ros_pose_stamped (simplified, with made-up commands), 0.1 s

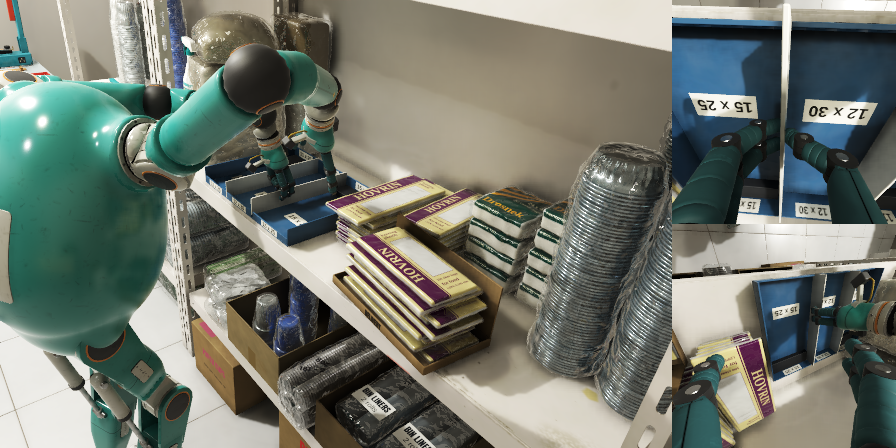R 359 -354 1068, 39 30 -87, 31 85 43, 126, tips 0 -76 145, 12 74 147, -12 74 146. L 468 -183 901, 20 -13 -97, 36 93 -5, 0, tips 0 7 145, 12 -8 146, -12 -8 146. Base. Camera -595 -968 1564, 75 43 -50, 52 -85 5
right_pose: {position: {x: 0.3588, y: -0.3538, z: 1.0683}, orientation: {x: 0.197, y: 0.947, z: 0.194, w: 0.166}}
right_gripper: {position: 0.1261}
right_thumb: {thumb_x: 0.0000, thumb_y: -0.0756, thumb_z: 0.1454}
right_index: {index_x: 0.0115, index_y: 0.0739, index_z: 0.1465}
right_middle: {middle_x: -0.0115, middle_y: 0.0736, middle_z: 0.1465}
left_pose: {position: {x: 0.4677, y: -0.1826, z: 0.9006}, orientation: {x: 0.180, y: 0.976, z: -0.045, w: 0.110}}
left_gripper: {position: 0.0000}
left_thumb: {thumb_x: 0.0000, thumb_y: 0.0068, thumb_z: 0.1446}
left_index: {index_x: 0.0115, index_y: -0.0078, index_z: 0.1460}
left_middle: {middle_x: -0.0115, middle_y: -0.0077, middle_z: 0.1462}
base: {forward: 0.0000, left: 0.0000, turn_left: 0.000}

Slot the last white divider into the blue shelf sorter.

right_pose: {position: {x: 0.3590, y: -0.3536, z: 1.0681}, orientation: {x: 0.197, y: 0.947, z: 0.194, w: 0.166}}
right_thumb: {thumb_x: 0.0000, thumb_y: -0.0755, thumb_z: 0.1456}
right_index: {index_x: 0.0115, index_y: 0.0741, index_z: 0.1470}
right_middle: {middle_x: -0.0115, middle_y: 0.0739, middle_z: 0.1467}
left_pose: {position: {x: 0.4672, y: -0.1835, z: 0.8952}, orientation: {x: 0.179, y: 0.976, z: -0.045, w: 0.111}}
left_thumb: {thumb_x: 0.0000, thumb_y: -0.0203, thumb_z: 0.1275}
left_index: {index_x: 0.0115, index_y: 0.0144, index_z: 0.1339}
left_middle: {middle_x: -0.0115, middle_y: 0.0153, middle_z: 0.1332}
